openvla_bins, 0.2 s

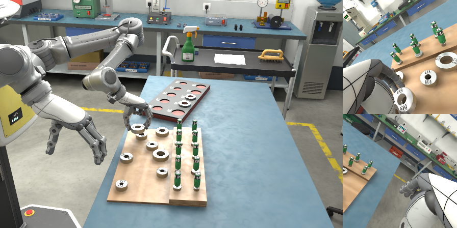R -222 86 761, -4 89 46, 99 10 -12, 104, tips 9 -10 133, 25 112 135, 7 113 135, -11 113 131. L -129 47 1264, 0 88 47, -94 16 -30, 46, tips 13 -18 134, 26 -80 136, 7 -80 136, -11 -47 60. Base. Camera 694, 3 -89 -46

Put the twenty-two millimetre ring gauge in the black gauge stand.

128 128 128 128 128 128 255 128 128 128 128 128 128 128 128 128 128 128 128 147 109 157 128 123 126 77 128 128 128 128 128 128 128 128 128 128 128 128 128 128 128
